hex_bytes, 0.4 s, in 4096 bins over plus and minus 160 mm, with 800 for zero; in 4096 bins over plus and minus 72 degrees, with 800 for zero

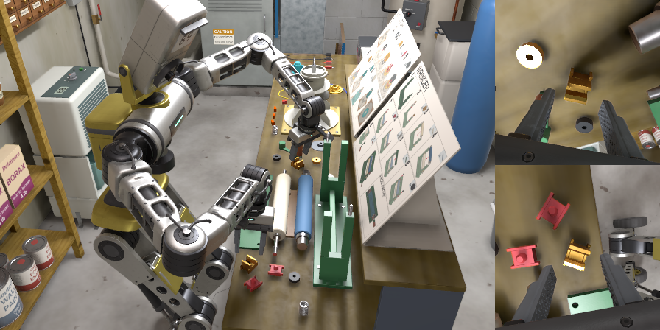R -24 881 892, -9 99 -14, -99 -8 9, 52. L 148 892 1353, -16 97 20, -79 0 -62, 52. Base. Camera 949, -2 57 82, 100 3 0

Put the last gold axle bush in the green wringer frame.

7D57E986F7D287AB0C85E800800800800800800876800800800
